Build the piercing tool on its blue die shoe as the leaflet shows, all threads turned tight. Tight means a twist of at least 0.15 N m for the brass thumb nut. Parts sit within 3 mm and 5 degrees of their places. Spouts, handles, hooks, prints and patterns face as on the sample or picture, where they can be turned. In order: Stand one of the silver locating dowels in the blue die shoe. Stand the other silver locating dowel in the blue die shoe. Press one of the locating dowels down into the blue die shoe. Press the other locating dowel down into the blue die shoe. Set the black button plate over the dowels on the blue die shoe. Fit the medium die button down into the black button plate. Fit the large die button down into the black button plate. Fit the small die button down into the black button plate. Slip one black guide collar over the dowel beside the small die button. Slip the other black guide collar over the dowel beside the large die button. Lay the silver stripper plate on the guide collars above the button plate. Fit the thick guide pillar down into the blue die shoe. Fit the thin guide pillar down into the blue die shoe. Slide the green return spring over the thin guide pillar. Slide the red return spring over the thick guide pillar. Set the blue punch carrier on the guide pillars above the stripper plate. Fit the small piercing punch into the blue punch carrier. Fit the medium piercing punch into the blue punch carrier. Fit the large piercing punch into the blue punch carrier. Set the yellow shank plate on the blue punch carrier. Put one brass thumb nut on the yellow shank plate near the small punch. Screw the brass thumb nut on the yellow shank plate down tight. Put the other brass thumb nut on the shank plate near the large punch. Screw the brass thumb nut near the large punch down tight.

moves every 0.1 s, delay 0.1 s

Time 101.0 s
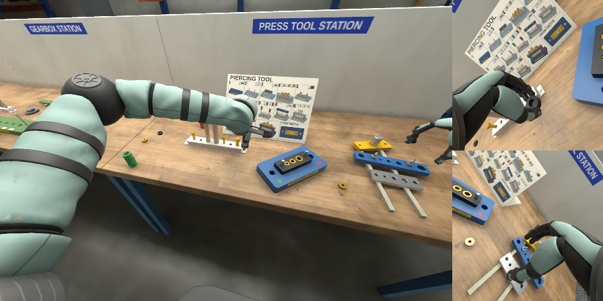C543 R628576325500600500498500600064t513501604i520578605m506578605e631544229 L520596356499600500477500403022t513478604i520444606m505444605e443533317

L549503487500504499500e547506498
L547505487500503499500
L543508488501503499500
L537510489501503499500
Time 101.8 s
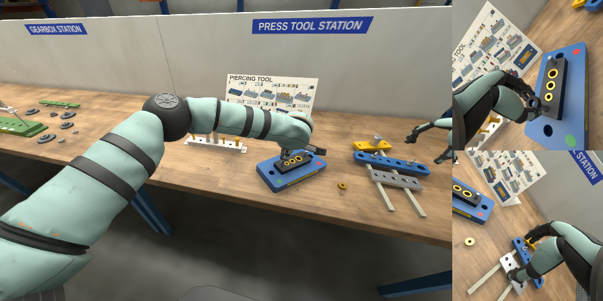C543 R627576325499600500498500600064t513501604i520578605m506578605e630544229 L549604349500600500471500404022t513478604i520444606m505444605e470541314

hold
hold
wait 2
L497498500
L496498500
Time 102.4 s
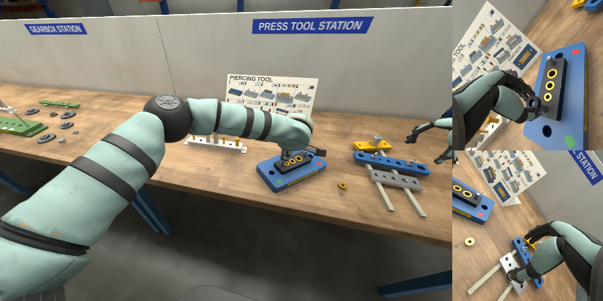C543 R627576325499600500498500600064t513501604i520578605m506578605e630544229 L549605349500600500471500404022t513478604i520444606m505444605e470541314

hold
hold
hold
L499502499
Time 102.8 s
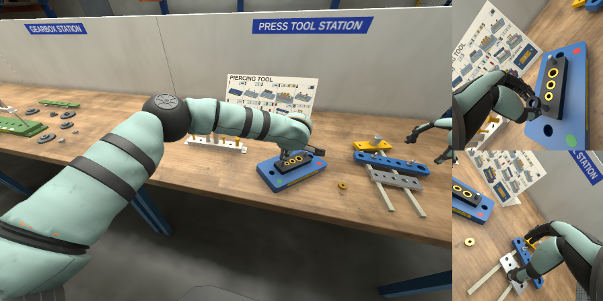C543 R627576325499600500498500600064t513501604i520578605m506578605e631544229 L549604349500600500471500404022t513478604i520444606m505444605e469541314

L499506499
L499507499500500499500
L499507499
L498510499
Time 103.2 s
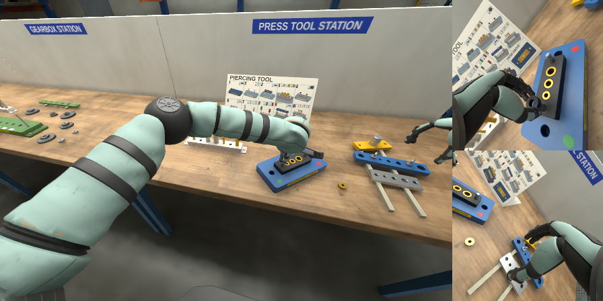C543 R627576325499600500498500600064t513501604i520578605m506578605e630544229 L549608349501600500471501404022t513478604i520444606m505444605e470544314

L498513499
L499512499
L499510499t500492498i499504499m500504499
L498504499t500497500i500501500m500501500
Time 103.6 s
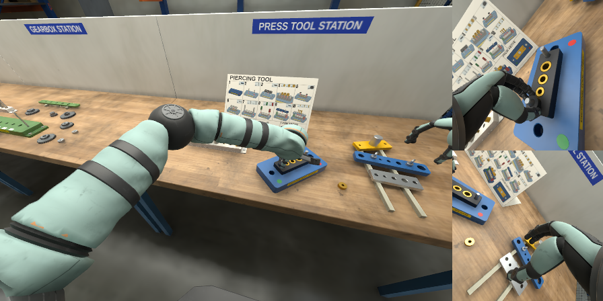C543 R627576325499600500498500600064t513501604i520578605m506578605e630544229 L549614349501600500471500404022t513478604i520444606m505444605e470547314

Lt500501500i500499500m500499500
L498498499t500501500i500499500m500499500
Lt500502500i500498500m500498500
L499498499t500502500i500498500m500498500
Lt500506500i500493500m500494500
Lt500504500m500495500
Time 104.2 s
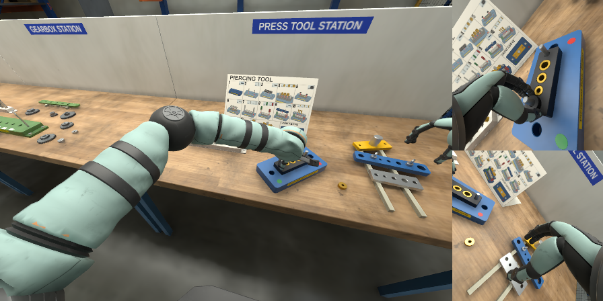C543 R627576325499600500498500600064t513501604i520578605m506578605e630544229 L549614349501600500471501404027t513481605i520442606m505441605e470547314

hold
Li500499500
L497494499t500502500i500499500m500499500
L494485500m500499500
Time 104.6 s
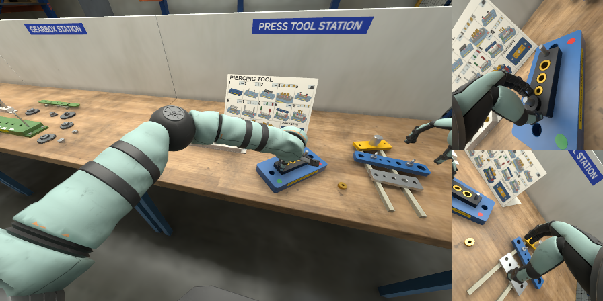C543 R627576325499600500498500600064t513501604i520578605m506578605e630544229 L549614349501600500471501404036t513484605i520436606m505436605e470547314

L485480504500499500500
L470481508500498500500e476484506
L458485511500497500500e466484507
L452490513500497500500
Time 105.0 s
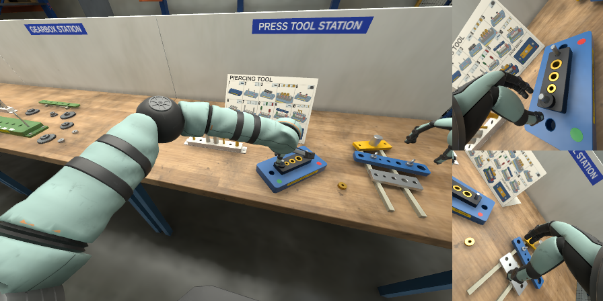C543 R627576325499600500498500600064t513501604i520578605m506578605e630544229 L542608351501600501472501404038t513486605i520435606m506436605e463542316

L452495514500497500500
L455498513499497501500
L463499511499497501500
L473500507500498500500
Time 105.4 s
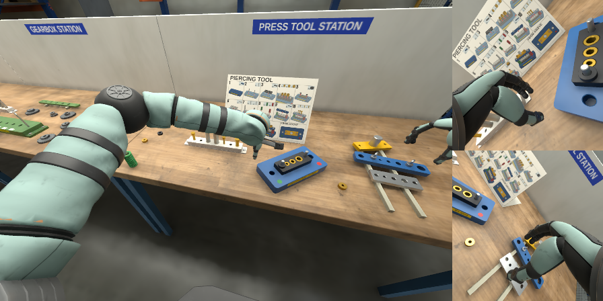C543 R627576325499600500498500600064t513501604i520578605m506578605e631545229 L522605357501600501477501403038t513486605i520435606m506436605e446538318

L483500504
L493499501500499500500
hold
hold
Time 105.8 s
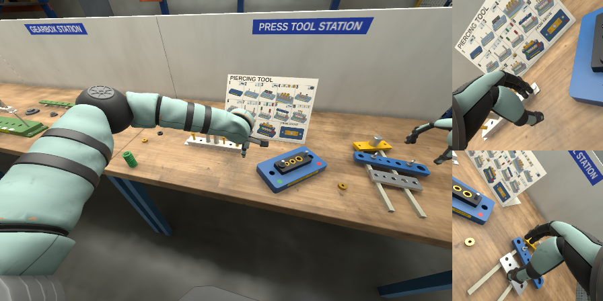C543 R628576325499600500498500600064t513501604i520578605m506578605e631545229 L514606360501600501479501402038t513486605i520435606m506436605e439539318

hold
hold
B507503500
B520509499
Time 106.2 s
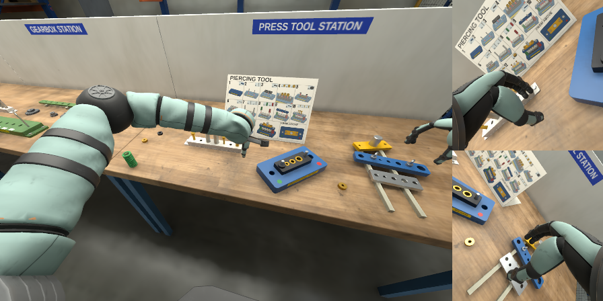C543 R627576325499600500498500600064t513501604i520578605m506578605e631545229 L514606360501600501479501402038t513486605i520435606m506436605e439539318

B533514499
L497504507499500500500 B543518499
B547520499
B545520499
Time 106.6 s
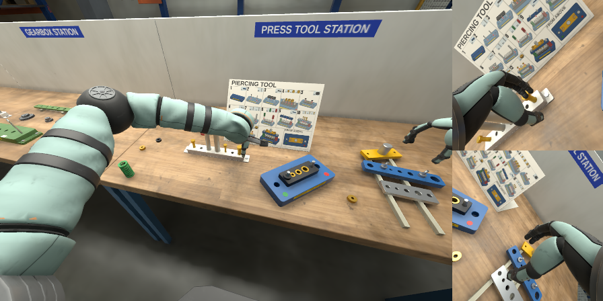C543 R627576326499600500498500600064t513501604i520578605m506578605e631545228 L514606361501600501479501402038t513486605i520435606m506436605e440539316

B538517500
B526511500
B511504500
hold
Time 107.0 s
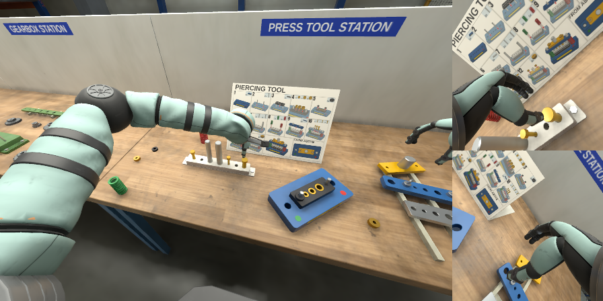C544 R627576323500600499498501600064t513501604i520578605m506578605e632544225 L514606358501600500479500402038t513486605i520435606m506436605e440538314

hold
hold
hold
hold
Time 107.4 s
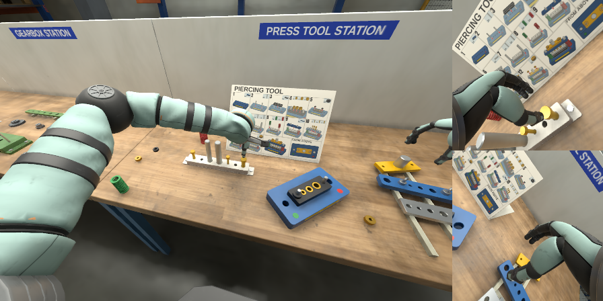C543 R628576325499600500498500600064t513501604i520578605m506578605e631545230 L514605360501600501479501402038t513486605i520435606m506436605e439538320

hold
hold
hold
hold
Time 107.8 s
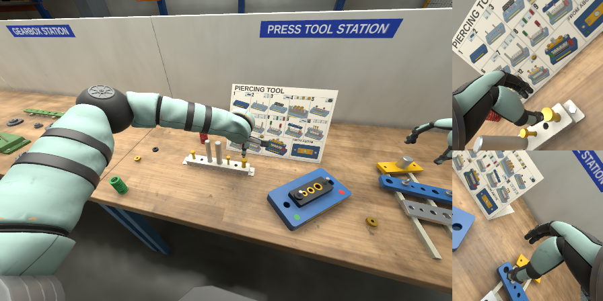C543 R627576325499600500498500600064t513501604i520578605m506578605e631544229 L514606360501600501479501402038t513486605i520435606m506436605e439538318

L497489500
L493479502
L484471504500499500500
L474468506500498500500
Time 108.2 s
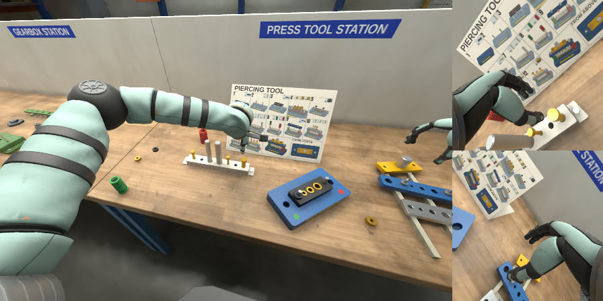C543 R627576325499600500498500600064t513501604i520578605m506578605e631545229 L512600360501600501479501402038t513486605i520435606m506436605e438536317

L463471509500497500500
L456478511500497500500
L453486513500497500500
L451492514499496500500
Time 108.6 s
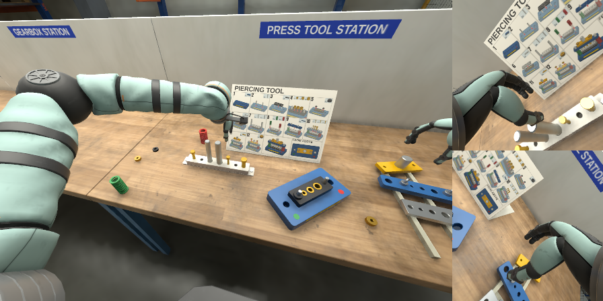C543 R628576325499600500498500600064t513501604i520578605m506578605e631545229 L496589365501600501483501401038t513486605i520435606m506436605e425530314

L450496514499496500500
L451499513500496501500e472502488
L452501513501496501500e477502489
L452504513500497500500e478504489
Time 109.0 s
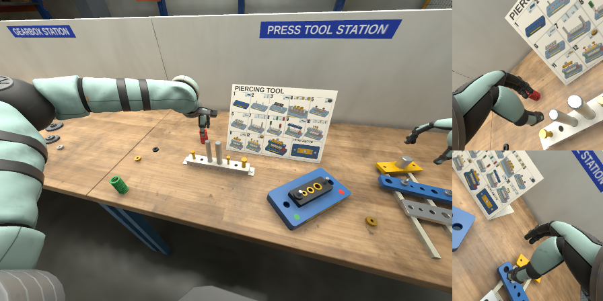C543 R628576325499600500498500600064t513501604i520578605m506578605e631545229 L474588372501600500489500401038t513486605i520435606m506436605e410531308

L451507514500497500500
L451508514500496501500
L452511513500496501500
L453512513500497500500
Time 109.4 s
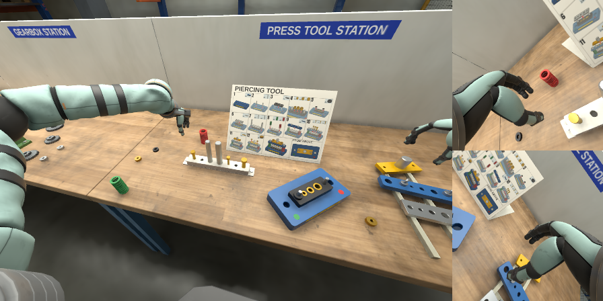C543 R628577325499600500498500600064t513501604i520578605m506578605e631545229 L453592378500600500495500400038t513486605i520435606m506436605e400533303

L454514512500497500500
L454515512501496500500
L455518512501496500500
L457521512500497501500
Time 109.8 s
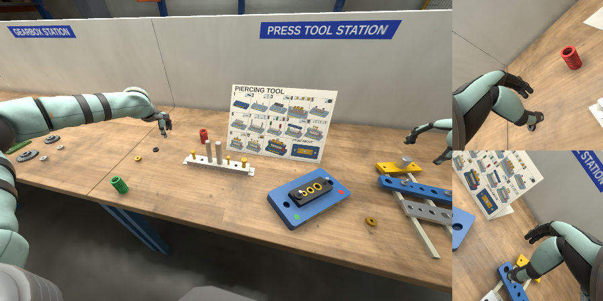C543 R628577325500600500498500600064t513501604i520578605m506578605e631545229 L430601385501600500501500400038t513486605i520435606m506436605e393539299

L459524511500497501500e500512503
L462527510500497500500e502514505
L469529508501498500500e503518507
L477530506501498500500e505519508
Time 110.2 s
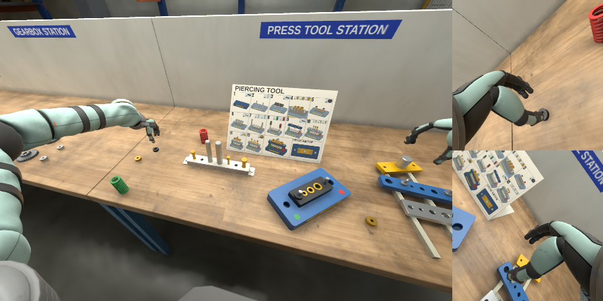C543 R628576325500600500498500600064t513501604i520578605m506578605e631545229 L413613390500600500504500400038t513486605i520435606m506435605e393545300

L487524503
L494517500
L499509499
L500501499
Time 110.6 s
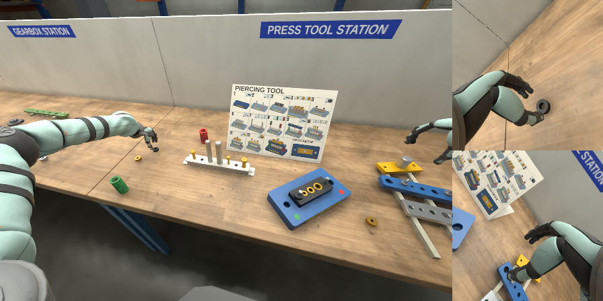C543 R628576325500600500498500600064t513501604i520578605m506578605e631545229 L410622391501600500506500400038t513486605i520435606m506436605e394549301

hold
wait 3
L501498499
hold
hold
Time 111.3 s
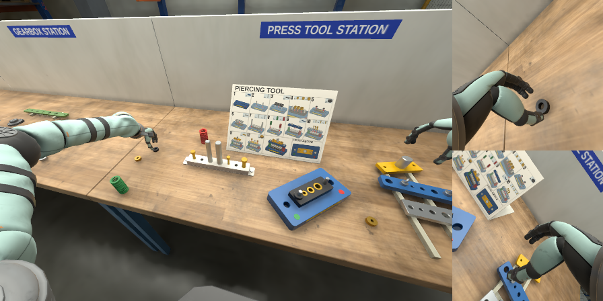C543 R628576325500600500498500600064t513501604i520578605m506578605e631545229 L410622391501600500506500400038t513486605i520435606m506436605e394549301

hold
L501505498500500501500
L502512498
L501513499
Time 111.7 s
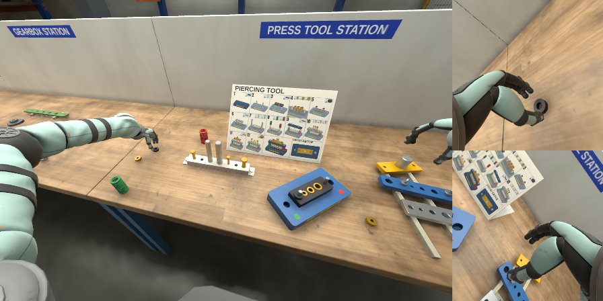C543 R628576325500600500498500600064t513501604i520578605m506578605e631545229 L410625391500600500506500400038t513486605i520435606m506436605e395551302

L500511499t500497500i500504500m500503500
L500506499t500494500i500506500m500505500
L500502499i500506500m500505500
Lt500495500i500507500m500505500
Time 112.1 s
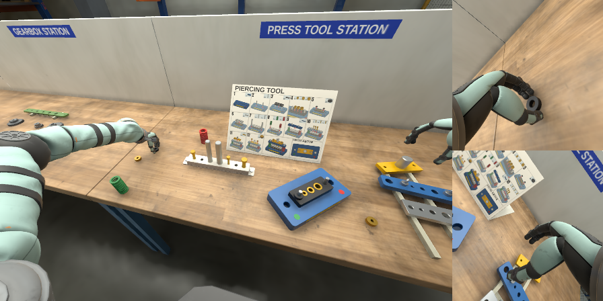C543 R628576325500600500498500600064t513501604i520578605m506578605e631545229 L410628391500600500506500400031t513483605i520439606m505439605e396553302

Lt500495500i500507500m500505500
Li500507500m500505500
Lt500500499i500502500m500506500
Lt500496499i499503499m500502499
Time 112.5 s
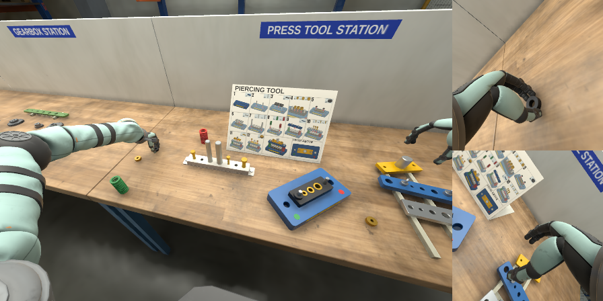C543 R628576325500600500498500600064t513501604i520578605m506578605e631545229 L410628392500600500506500400024t513481605i521445606m506444606e396553303

Lt501491498i499505498m500502498
Lt501486497i499506498m500503498
hold
L500497498m500505498
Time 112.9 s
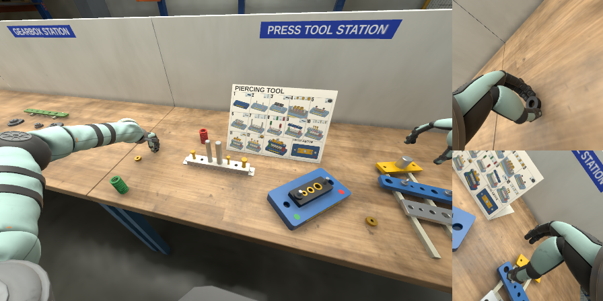C543 R628576325500600500498500600064t513501604i520578605m506578605e631545229 L410629391500600500506500400022t513479604i520446606m506444605e396553303

L500490498i499506498
L500481499
L500471499
L500464499
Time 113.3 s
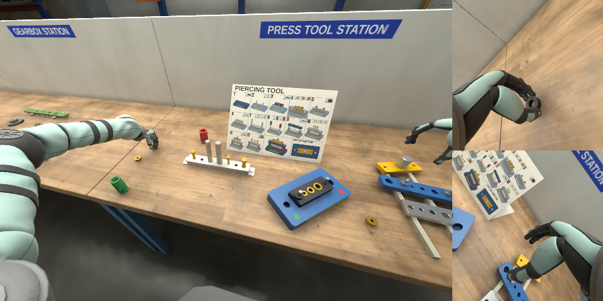C543 R628576325500600500498500600064t513501604i520578605m506578605e631545229 L410623391500600500506500400022t513479604i520446605m506444605e395551302

L500464498
L500468498
L500474499
L500482499
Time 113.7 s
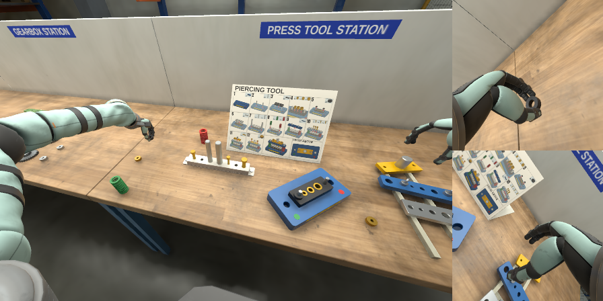C543 R628576325500600500498500600064t513501604i520578605m506578605e631545229 L410609391500600500506500400022t513479604i520446605m506444605e392544299

L500490499
hold
hold
hold
B499493500
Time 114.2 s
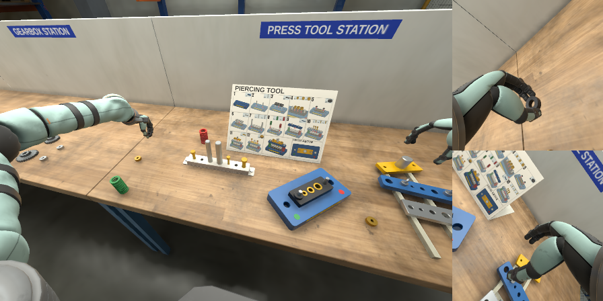C543 R628576325500600500498500600064t513501604i520578605m506578605e631545229 L410606391500600500506500400022t513479604i520446605m506444605e392543298

B496480500
B493467500
B490456500
B488448500
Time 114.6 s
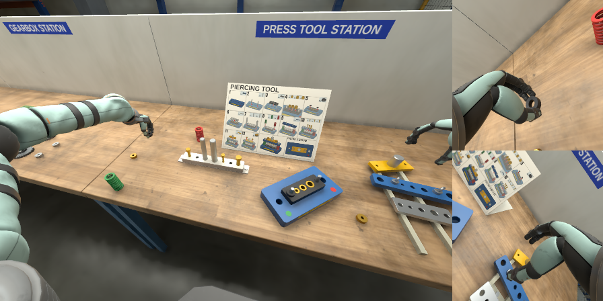C543 R629576324500600500498500600064t513501604i520578605m506578605e633545227 L411606391500600500506500400022t513479604i520446605m506444605e394542297

B488444500
L499499499 B488444500
B488447500
B490454500
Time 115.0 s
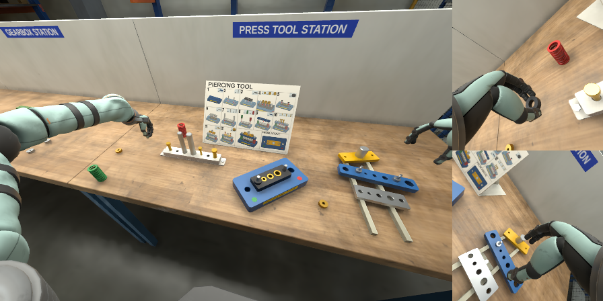C543 R627577325499600500498500600064t513501604i520578605m506578605e627545231 L410606391499600500506500400022t513479604i520446605m506444605e388543300

B492464500
B495476500
B498489500
hold
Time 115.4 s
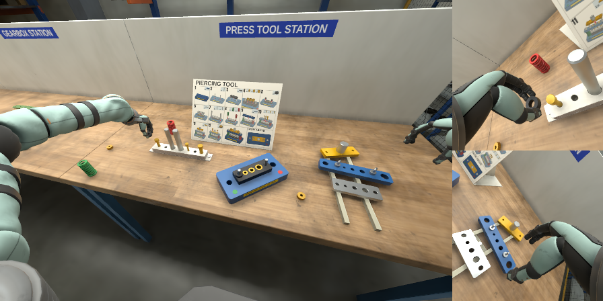C543 R627577325499600500498500600064t513501604i520578605m506578605e628545231 L409605392499600500506500400022t513479604i520446605m506444605e389543300

Lt502488497m499504499
hold
hold
hold
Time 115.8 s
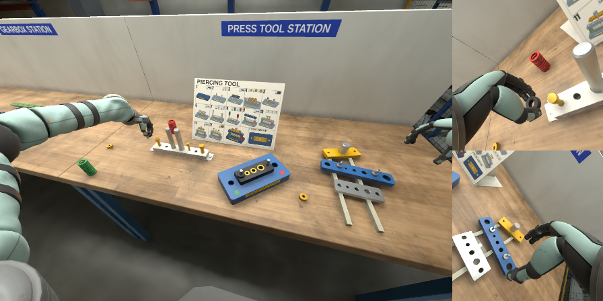C543 R628576325500600500498500600064t513501604i520578605m506578605e632545229 L410607391500600500506500400022t513479604i520445605m505444605e393543298

hold
hold
hold
hold
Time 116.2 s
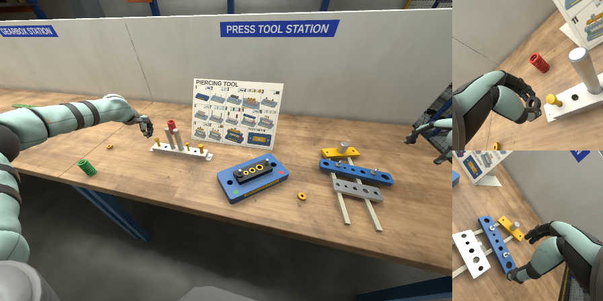C543 R628576325499600500498500600064t513501604i520578605m506578605e631545229 L410606391499600500506500400022t513479604i520445605m505444605e392543299

L501488498
L506476496
L516468493500501500500
L526466490500502500500
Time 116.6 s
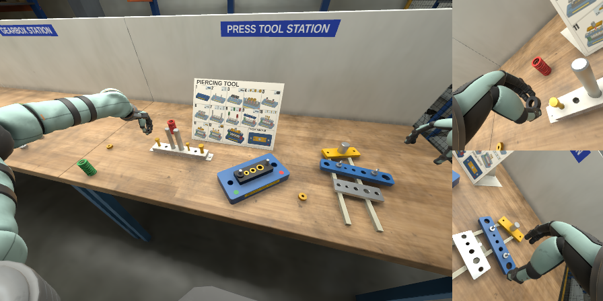C543 R628576325500600500498500600064t513501604i520578605m506578605e631545229 L412600390500600500505500400022t513479604i520445605m505444605e392541298

L536471488500503500500
L543477486500504500500
L546483485500504500500
L548487484499504500500
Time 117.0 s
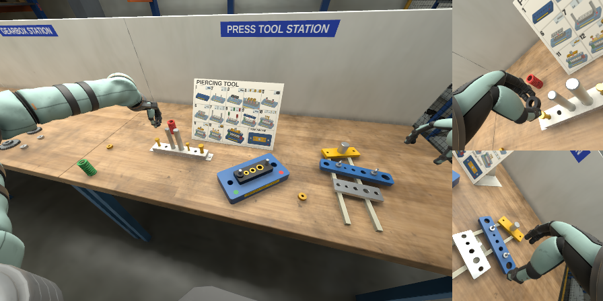C543 R628576325500600500498500600064t513501604i520578605m506578605e631545229 L432588385499600501500501400022t513479604i520445605m505444605e393535297

L549491484499504500500e514493510
L548494483500504499500e515492510
L549496483500504499500
L549498484500504500500
